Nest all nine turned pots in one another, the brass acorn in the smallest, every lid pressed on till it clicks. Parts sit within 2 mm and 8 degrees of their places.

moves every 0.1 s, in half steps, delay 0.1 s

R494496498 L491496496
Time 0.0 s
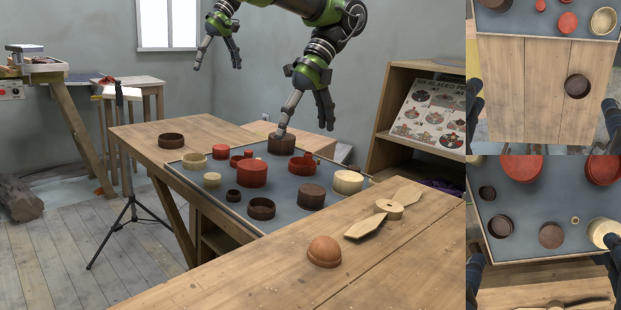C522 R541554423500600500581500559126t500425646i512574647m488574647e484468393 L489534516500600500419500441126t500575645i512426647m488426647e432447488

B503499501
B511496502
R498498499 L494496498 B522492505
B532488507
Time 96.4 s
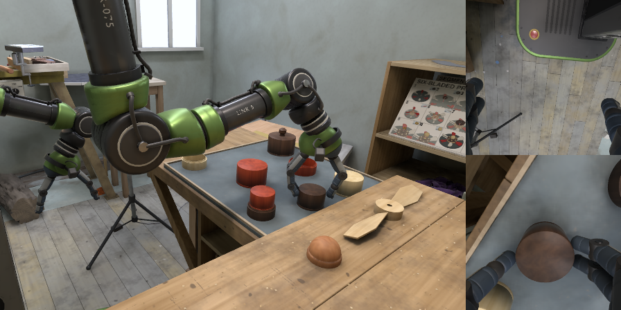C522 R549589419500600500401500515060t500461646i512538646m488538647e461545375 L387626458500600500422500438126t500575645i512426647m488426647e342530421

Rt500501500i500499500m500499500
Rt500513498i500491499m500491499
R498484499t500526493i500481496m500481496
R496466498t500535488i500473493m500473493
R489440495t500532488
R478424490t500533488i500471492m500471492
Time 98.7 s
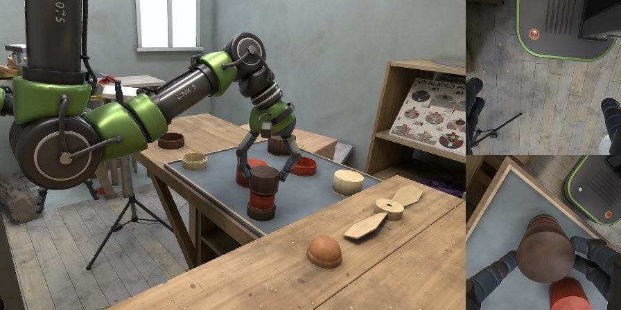C522 R520574406498600500401498515053t500466645i512536646m488536647e439545359 L387626458500600500422500438126t500575645i512426647m488426647e342530421

R500508500
R500508500
R500510500
R500510500
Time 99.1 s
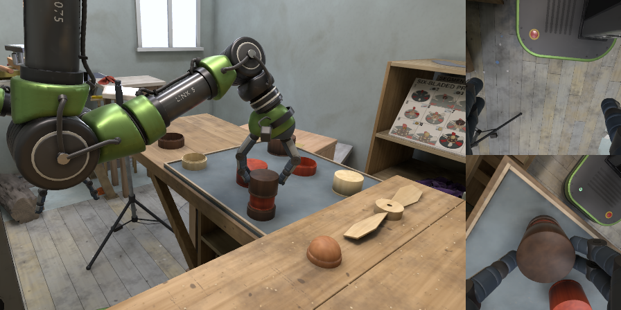C522 R520576406498600500401498515053t500466645i512536646m488536647e439545358 L387626458500600500422500438126t500575645i512426647m488426647e342530421

hold
hold
R498500499
hold
hold
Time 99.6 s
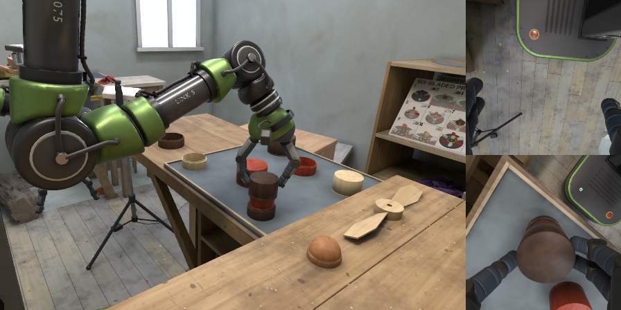C522 R520577406498600500401498515053t500466645i512536646m488536647e439544358 L387626458500600500422500438126t500575645i512426647m488426647e342530421

R500512500
R500526500
R500534500
R500534500
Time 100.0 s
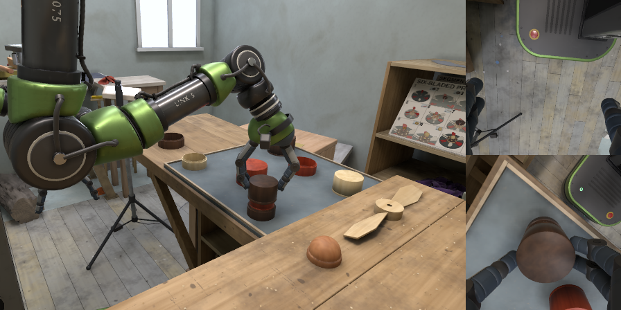C522 R520580406498600500401498515053t500466645i512536646m488536647e438544358 L387626458500600500422500438126t500575645i512426647m488426647e342530421

R500530500
R500524500
R500520500
R498520499
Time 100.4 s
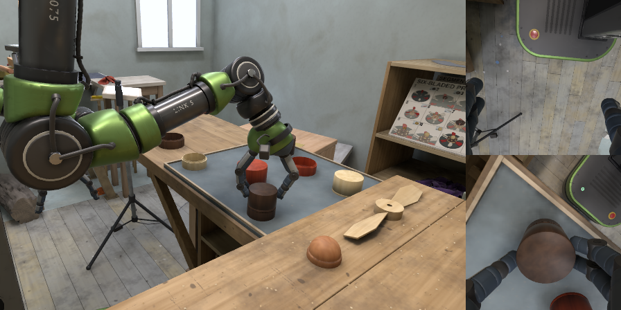C522 R520584407498600500401498515053t500466644i512536646m488536646e437544357 L387626458500600500422500438126t500575645i512426647m488426647e342530421

R500520500
R500518500500500500500
hold
Rt500532488i500472493m500472493
hold
R500514500
R498490499
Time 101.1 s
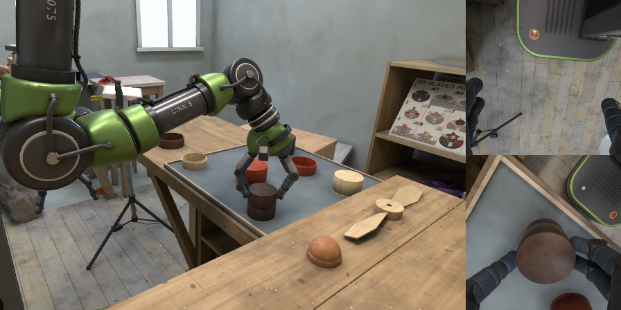C522 R520584407499600501401498515053t500466644i512536646m488536646e437544357 L387626458500600500422500438126t500575645i512426647m488426647e342530421

R496462505
R483438523
R467428546
R449440571500498500500
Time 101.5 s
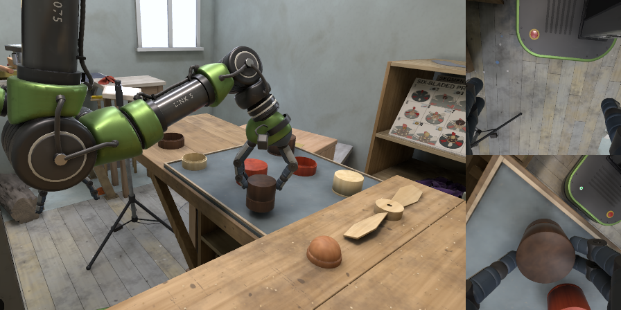C522 R518578409498600500401498515053t500466644i512536646m488536646e438544357 L387626458500600500422500438126t500575645i512426647m488426647e342530421

R435458591
R428474601500496500500
R426486606
R425492608501496503500
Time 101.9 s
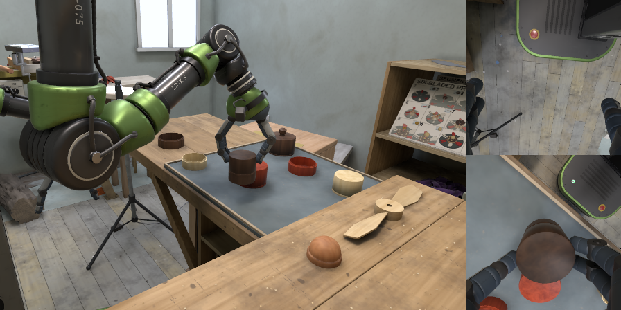C522 R507571424499600500401499513053t500466644i512536646m488536646e445545359 L387626458500600500422500438126t500575645i512426647m488426647e342530421

R425496608501496503500
R423498607
R423500607501496503500
R423500607
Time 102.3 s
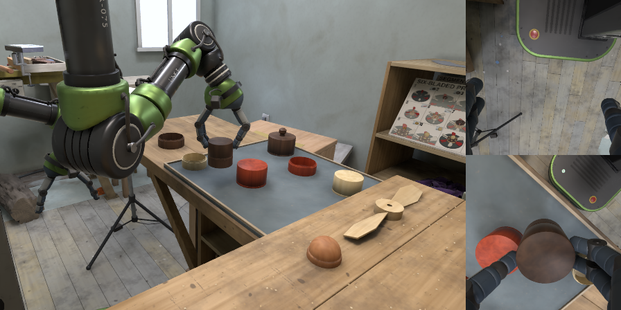C522 R494570443499600500401499511053t500466644i512536646m488536646e452546368 L387626458500600500422500438126t500575645i512426647m488426647e342530421

R426502605
R433508595502498501500
R442514581
R460522556
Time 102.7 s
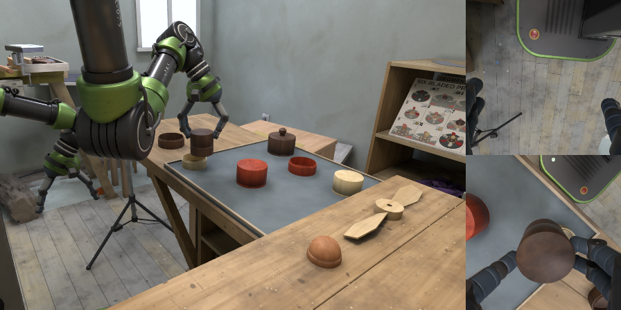C522 R481571461499600500400499510053t500466644i512536646m488536646e454545382 L387626458500600500422500438126t500575645i512426647m488426647e342530421

R476524533
R490520513
hold
hold
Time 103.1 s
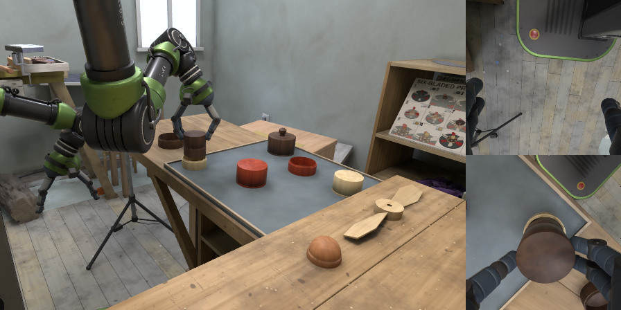C522 R477575468498600500400498510053t500466644i512536646m488536646e454544387 L387626458500600500422500438126t500575645i512426647m488426647e342530421

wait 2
R500500500
R500506500499500502500
R501508498
R499510497
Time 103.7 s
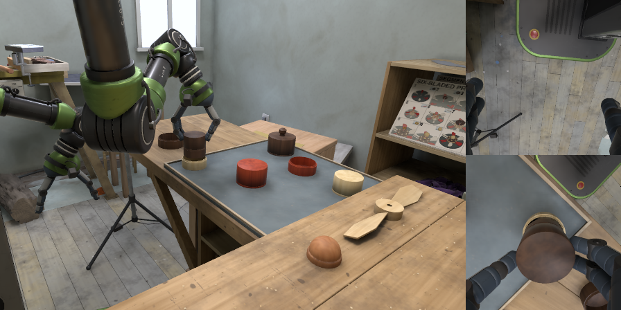C522 R477576468498600500400498510053t500466644i512536646m488536646e454544387 L387626458500600500422500438126t500575645i512426647m488426647e342530421

R499508497502496501500
R499508497502490501500
R501508498500484500500
R500508500500482500500
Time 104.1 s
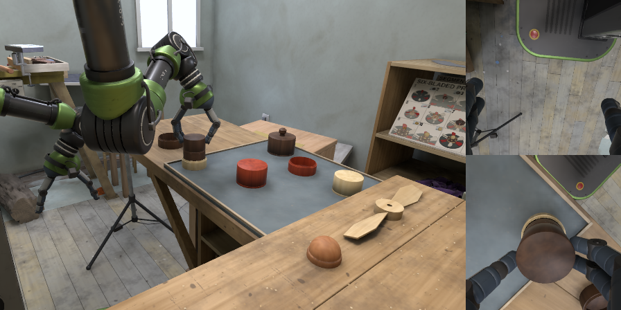C522 R477578468497600501400497507053t500466644i512536646m488536646e454544386 L387626458500600500422500438126t500575645i512426647m488426647e342530421

R500508500500480500500
R500508500500478500500
R500510500500480500500
R500512500500486500500
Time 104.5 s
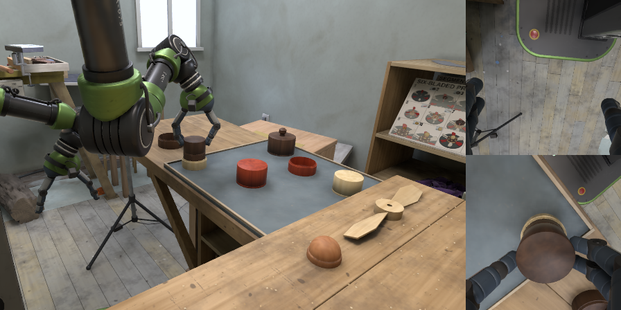C522 R477579468497600500400497495053t500466644i512536646m488536646e454545384 L387626458500600500422500438126t500575645i512426647m488426647e342530421

R500512500
R501512498
R500510500
R500510500
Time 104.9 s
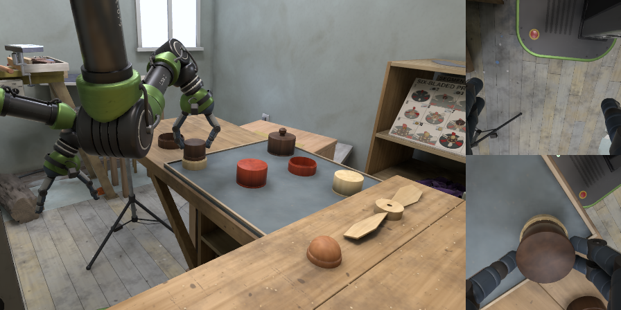C522 R477582468497600499401497489053t500466644i512536646m488536646e453545383 L387626458500600500422500438126t500575645i512426647m488426647e342530421

R500508500
hold
hold
hold
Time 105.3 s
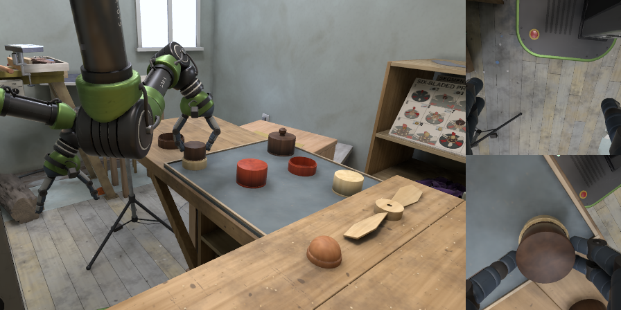C522 R477583468497600499401497489053t500466644i512536646m488536646e453545383 L387626458500600500422500438126t500575645i512426647m488426647e342530421

Rt500526492i500477495m500477495
R498500499500498500500t500510498i500491499m500491499
Rt500499500i500501500m500501500
Rt500498500i500502500m500502500
Rt500498500i500503500m500503500
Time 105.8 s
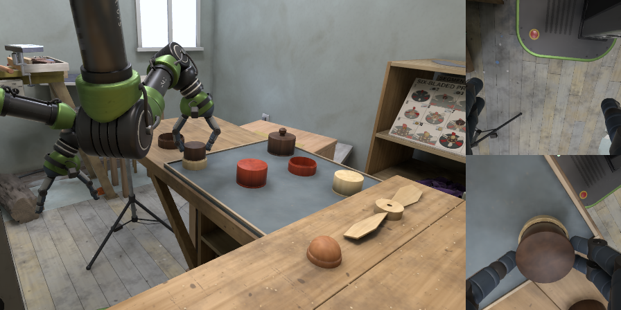C522 R477583468497600500401497488057t500464644i512538646m488537647e453545382 L387626458500600500422500438126t500575645i512426647m488426647e342530421

R501498498t500497500i500504500m500504500
R501482498t500488501i500510500m500511500
R504464497500502500500t500487501i500508500m500509500
R519448493t500491501m500506500
R540446486
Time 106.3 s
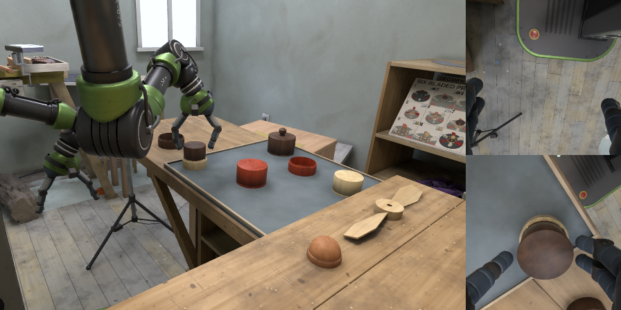C522 R477581468497600500401497488074t500455645i512545647m488546647e453545383 L387626458500600500422500438126t500575645i512426647m488426647e342530421

R574460475
R599480467
R615494461501500498500
R621498460
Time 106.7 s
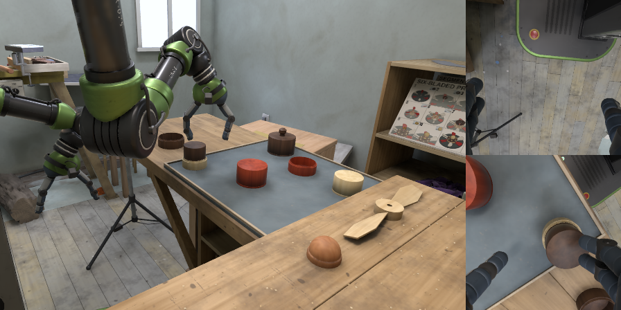C522 R488573465497600499401497489079t500451645i512547646m488547647e455545383 L387626458500600500422500438126t500575645i512426647m488426647e342530421

R623498460
R622498462
R622498462500500496500
R620500461
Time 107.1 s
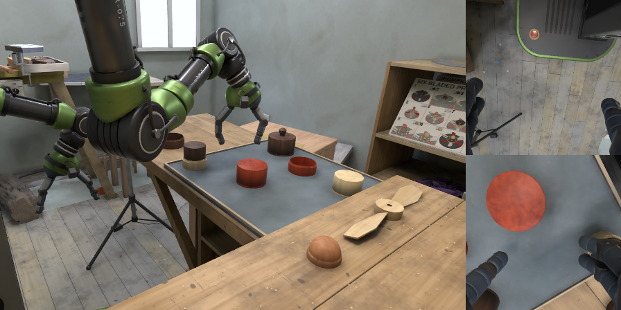C522 R510573458497600500401497489079t500451645i512547646m488547647e459545383 L387626458500600500422500438126t500575645i512426647m488426647e342530421

R620500461
R620498461
R620498461
R620498461
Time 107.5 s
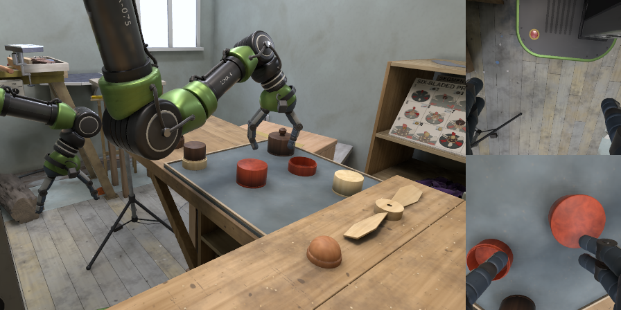C522 R531573451498600500401498489079t500451645i512547646m488547647e465544385 L387626458500600500422500438126t500575645i512426647m488426647e342530421

R620498461500500496500
R620498461
R620502461
R615506461
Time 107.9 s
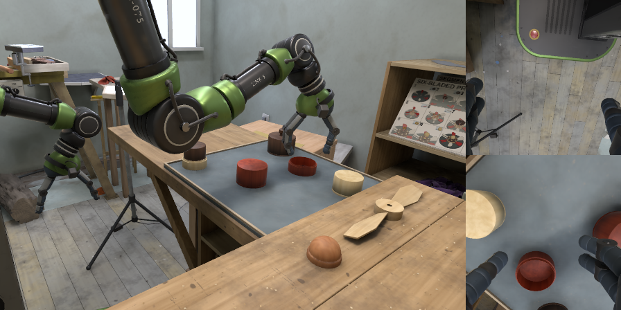C522 R553573445499600500401499489079t500451645i512547646m488547647e474541388 L387626458500600500422500438126t500575645i512426647m488426647e342530421

R603518464
R584526471
R558532481
R530532488
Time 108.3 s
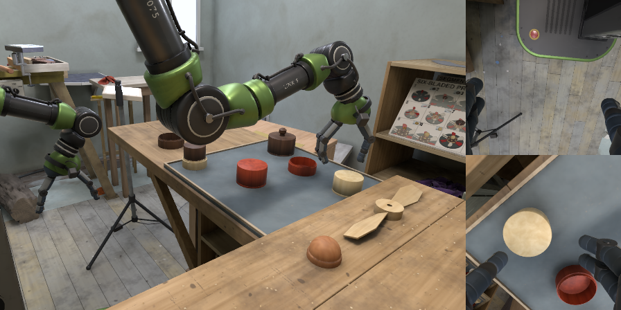C522 R572576439499600500401499489079t500451645i512547646m488547647e485538390 L387626458500600500422500438126t500575645i512426647m488426647e342530421

R511522494
hold
hold
hold
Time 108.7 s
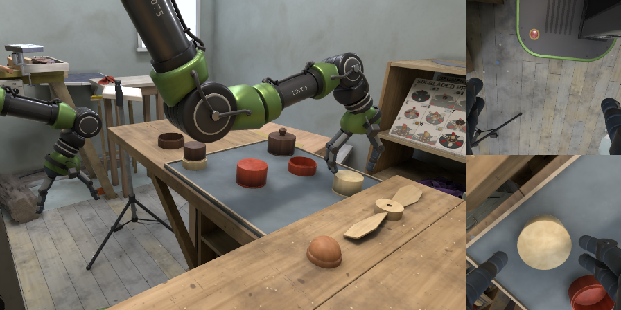C522 R576581437499600500401499489079t500451645i512547646m488547647e487537390 L387626458500600500422500438126t500575645i512426647m488426647e342530421

R498512499501502498500
R498526499
R498536499
R498532499
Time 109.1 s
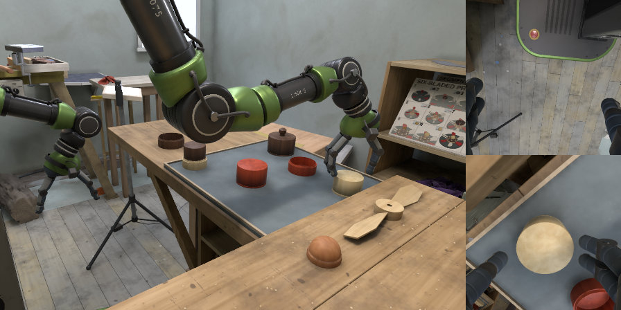C522 R576584437500600500401500490079t500451645i512547646m488547647e486537390 L387626458500600500422500438126t500575645i512426647m488426647e342530421

R498520499
hold
hold
hold
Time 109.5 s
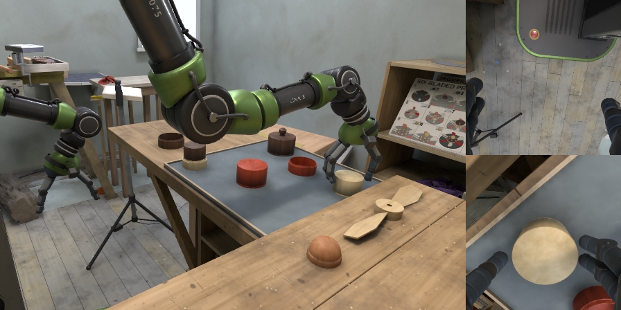C522 R576587437500600500401500490079t500451645i512547646m488547647e486537390 L387626458500600500422500438126t500575645i512426647m488426647e342530421

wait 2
R498500499t500506500i500495500m500495500
R498502499
Rt500506500i500495500
Rt500505500i500495500m500495500
Rt500505500i500495500m500495500
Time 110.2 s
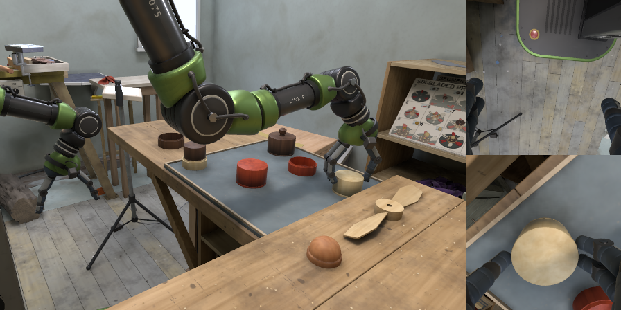C522 R576588437500600500401500490070t500456645i512543646m488543647e486537390 L387626458500600500422500438126t500575645i512426647m488426647e342530421

Rt500505500i500495500m500495500
Rt500506500
R498496499t500519497i500486498m500486498
R497482501t500531492i500476496m500476496
R493464501t500534489i500472494m500473494
R480440506t500535490i500471494m500471494
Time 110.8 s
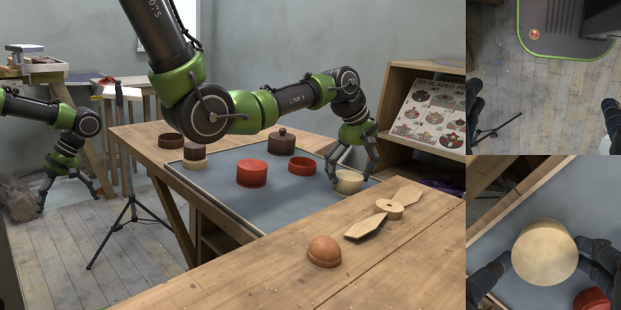C522 R576587437500600500401500490063t500461645i512541646m488540647e486537390 L387626458500600500422500438126t500575645i512426647m488426647e342530421

R459428512t500533490i500470494
R431428520m500470493
R408438527
R391454530
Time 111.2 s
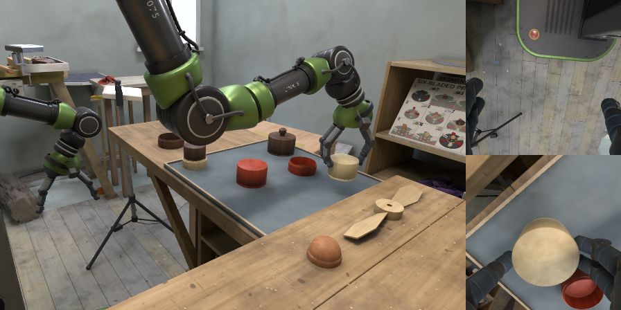C522 R570576439501600500401501490062t500462644i512541646m488540647e483538390 L387626458500600500422500438126t500575645i512426647m488426647e342530421

R385468534
R381480537499500502500
R379488536
R379494536498498504500
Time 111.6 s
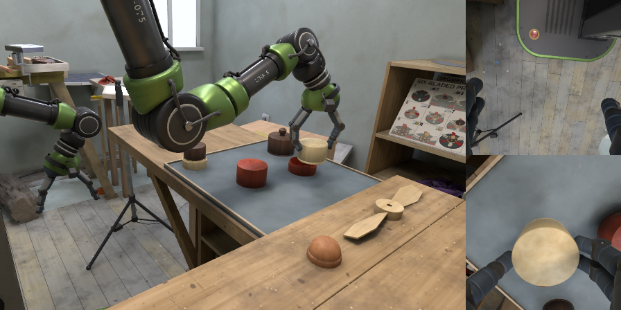C522 R551569445501600500401501490062t500462644i512541646m488540647e473542388 L387626458500600500422500438126t500575645i512426647m488426647e342530421

R379498536
R379498536
R379500536501500503500
R379500536
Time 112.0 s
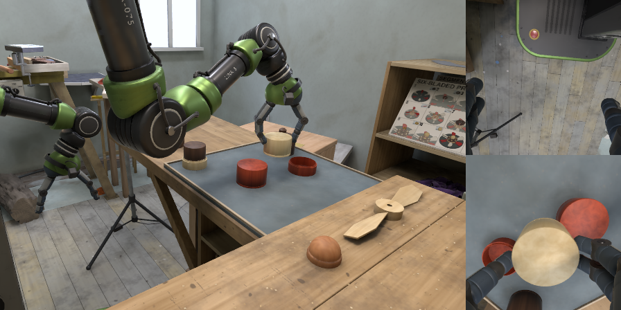C522 R529569452500600499401500489062t500462644i512541646m488540647e464544385 L387626458500600500422500438126t500575645i512426647m488426647e342530421

R379500536
R380500534
R380498534
R379498536
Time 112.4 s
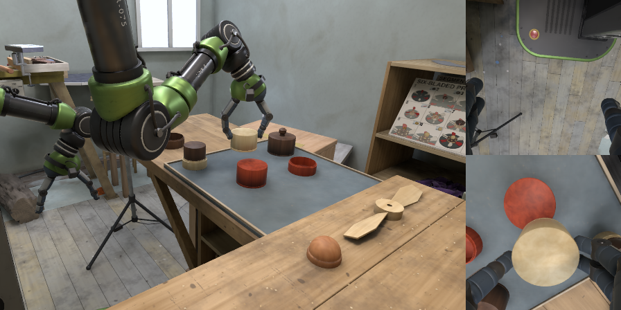C522 R508569458500600500401500489062t500462644i512541646m488540647e459545383 L387626458500600500422500438126t500575645i512426647m488426647e342530421

R382500535498500504500
R392502533
R408502527
R431506520501498503500
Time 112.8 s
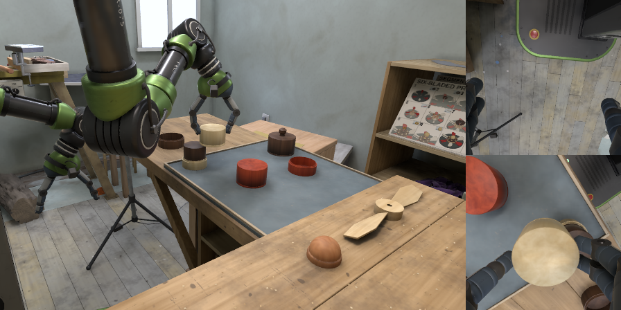C522 R487569465499600499401499489062t500462644i512541646m488540647e455545385 L387626458500600500422500438126t500575645i512426647m488426647e342530421

R452508513
R475508506
hold
hold
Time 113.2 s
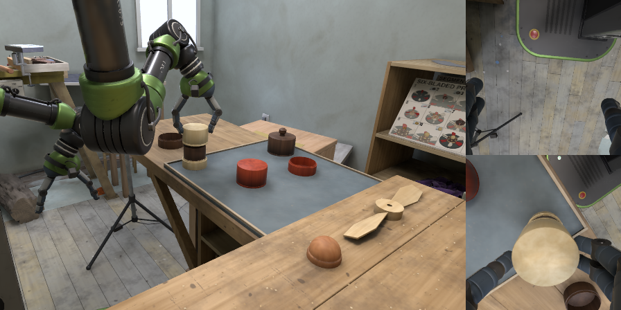C522 R477570468498600499401498488062t500462644i512541646m488540647e454544386 L387626458500600500422500438126t500575645i512426647m488426647e342530421

hold
hold
R498504499
R498508499501500498500
R499510497
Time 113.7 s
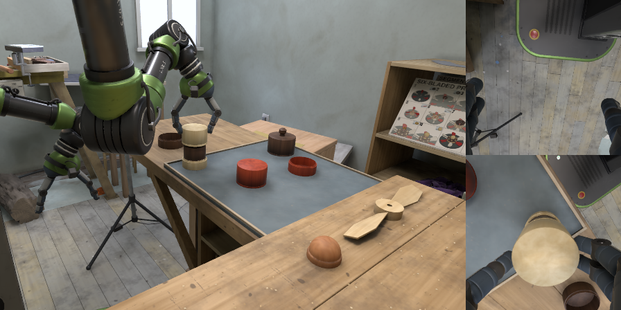C522 R477570468498600500401498488062t500462644i512541646m488540647e454544386 L387626458500600500422500438126t500575645i512426647m488426647e342530421

R501508498
R501508498
R500508500
R500510500
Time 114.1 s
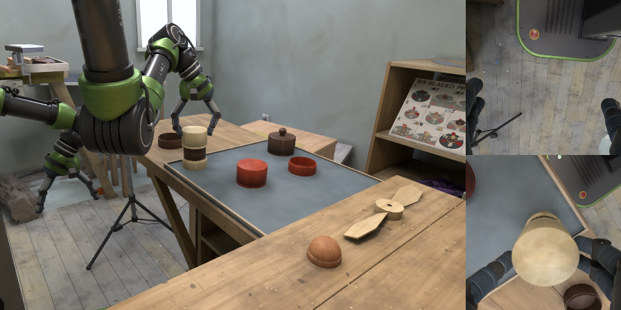C522 R477572468499600500401499488062t500462644i512541646m488540647e453545385 L387626458500600500422500438126t500575645i512426647m488426647e342530421

R498508499
R499506497
hold
hold
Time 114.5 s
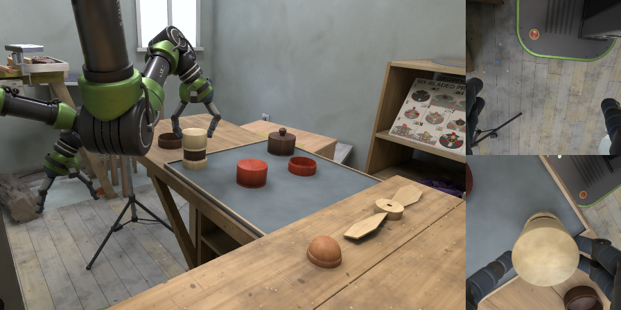C522 R477574468499600500401499488062t500462644i512541646m488540647e453545385 L387626458500600500422500438126t500575645i512426647m488426647e342530421

hold
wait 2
R501514498
R501530498
R501542498
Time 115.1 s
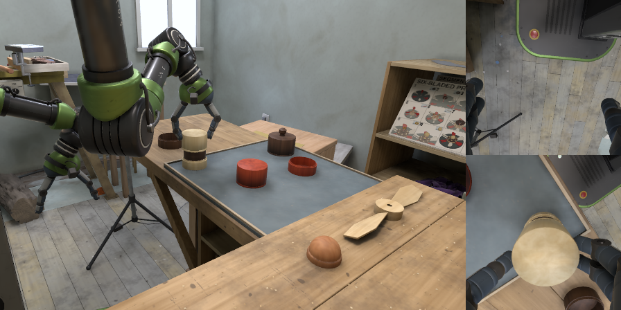C522 R477575468499600500401499488062t500462644i512541646m488540647e453545384 L387626458500600500422500438126t500575645i512426647m488426647e342530421

R500542500
R499534497
R498524499
R499518497
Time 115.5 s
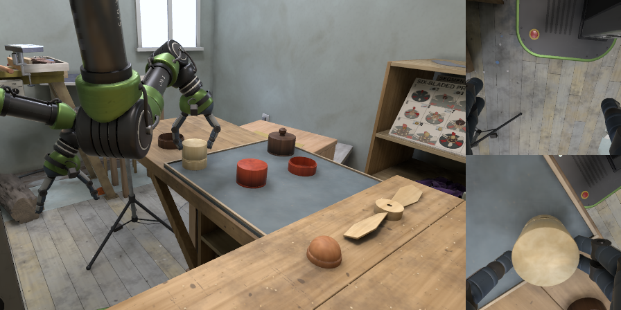C522 R477582468499600500401499488062t500462644i512541646m488540647e453545382 L387626458500600500422500438126t500575645i512426647m488426647e342530421

R501520498
R501520498
Rt500534490i500471494m500472494
hold
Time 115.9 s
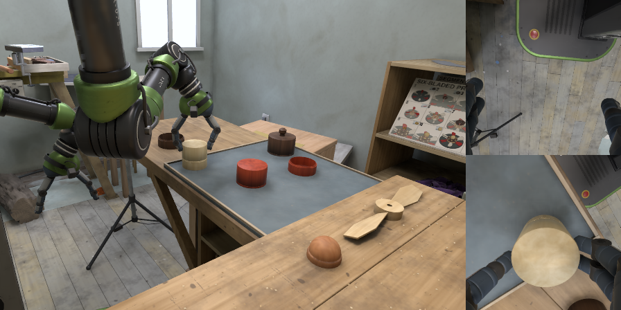C522 R477583468499600500401499488062t500462644i512541646m488540646e453545382 L387626458500600500422500438126t500575645i512426647m488426647e342530421

hold
R503490499
R510464498
R534444498500498500500
R563436498501496498500
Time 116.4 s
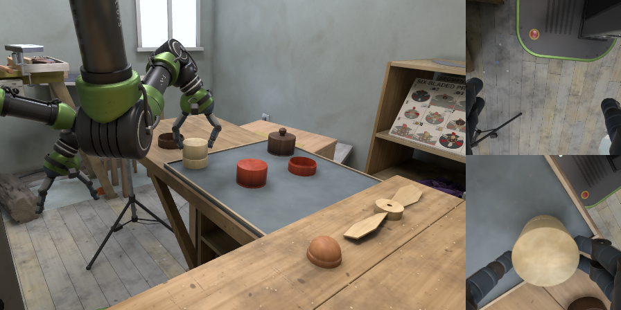C522 R478580468498600500401498488062t500462644i512541646m488540646e453545383 L387626458500600500422500438126t500575645i512426647m488426647e342530421

R592452497501494498500
R612468497500492500500
R625482497500490500500
R630492497501490498500
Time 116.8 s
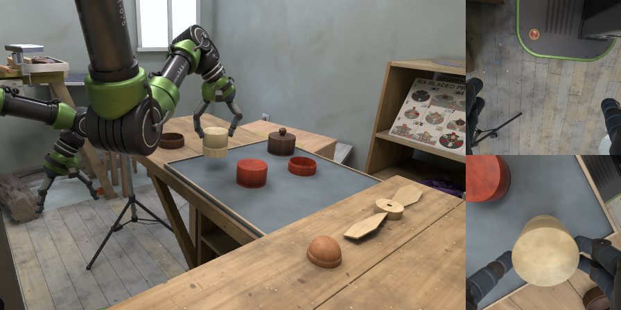C522 R494572468498600500401498484062t500462644i512541646m488540646e456544386 L387626458500600500422500438126t500575645i512426647m488426647e342530421

R630496497501490498500
R628498496501490498500
R628496496501490498500
R628498496501490498500
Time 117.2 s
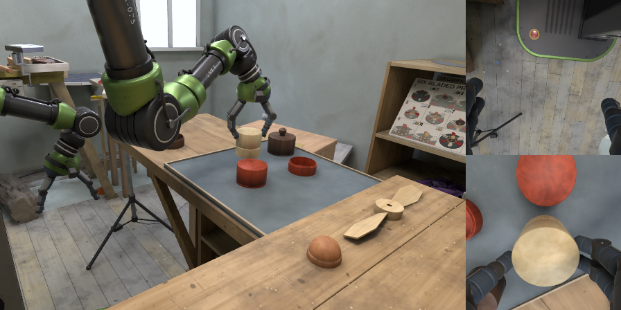C522 R517571468498600500402498478062t500462644i512541646m488540646e463543390 L387626458500600500422500438126t500575645i512426647m488426647e342530421

R628496496501490498500
R625498497501490498500
R614498496
R598500498501494498500
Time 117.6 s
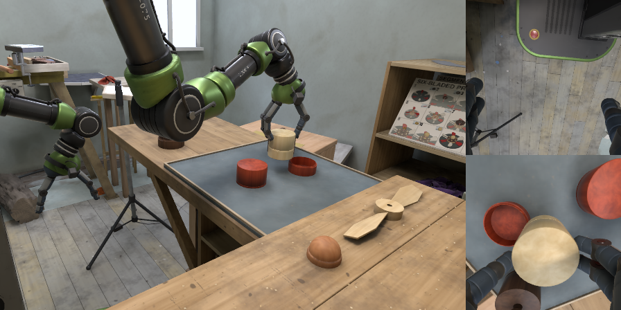C522 R540572467498600500404498472062t500462644i512541646m488540646e472540396 L387626458500600500422500438126t500575645i512426647m488426647e342530421

R572502496
R547506498
R525506499
hold
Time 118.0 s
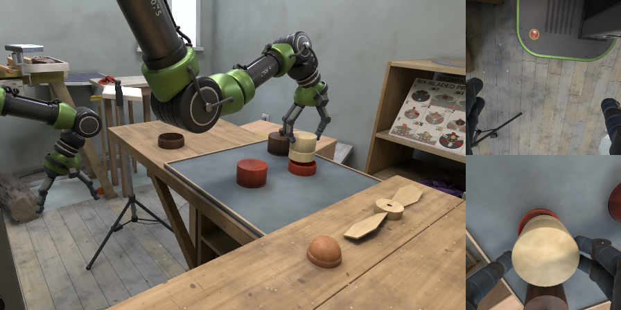C522 R553573467499600500405498470062t500462644i512541646m488540646e480536399 L387626458500600500422500438126t500575645i512426647m488426647e342530421

hold
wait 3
R496496498
hold
hold
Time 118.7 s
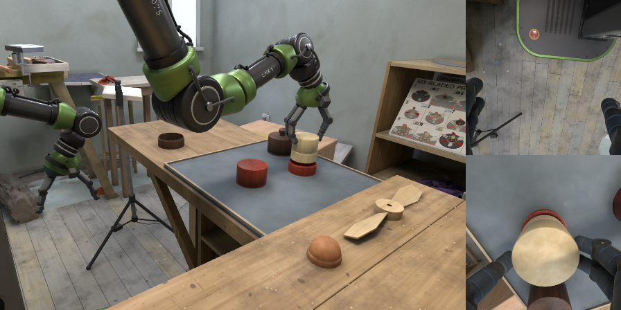C522 R554573467499600500405499470062t500462644i512541646m488540646e480536400 L387626458500600500422500438126t500575645i512426647m488426647e342530421

hold
hold
R499502497
R499508497
R501510498
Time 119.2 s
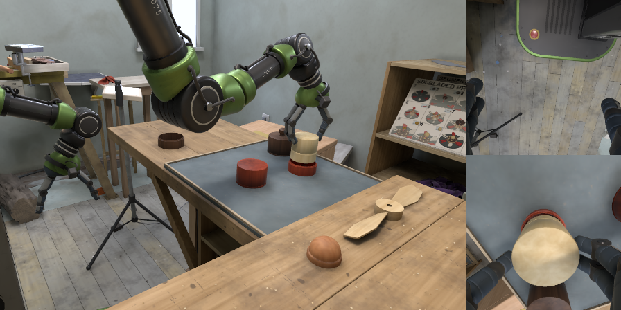C522 R553573467499600500405499470062t500462644i512541646m488540646e480536400 L387626458500600500422500438126t500575645i512426647m488426647e342530421

R501510498
R500508500500502500500
R498508499500508500500
R498506499500516500500
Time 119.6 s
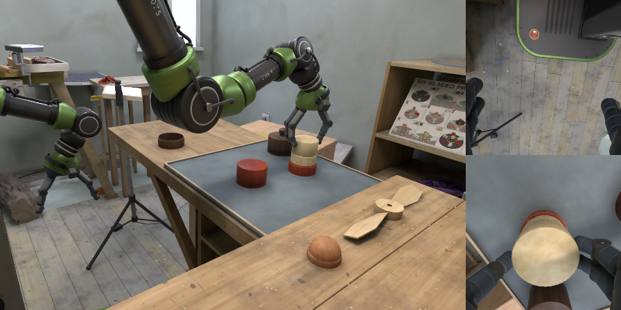C522 R554575467499600500404499471062t500462644i512541646m488540646e480536399 L387626458500600500422500438126t500575645i512426647m488426647e342530421

R499506497500518500500
R499506497500520500500
R499508497500522500500
R499510497500520500500
